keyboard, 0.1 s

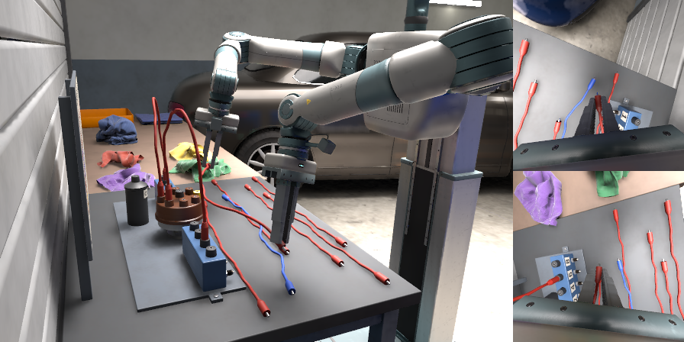R -145 344 1246, -20 98 6, 98 20 6, 14. L 55 368 773, -14 95 -29, -62 -31 -72, 14. Base. Camera 471, 1 28 96, 100 -2 0

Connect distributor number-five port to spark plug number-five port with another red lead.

R> r6 s8 k3 e2 x14 L> a3 r5 w5 i1 q2 j3 x14
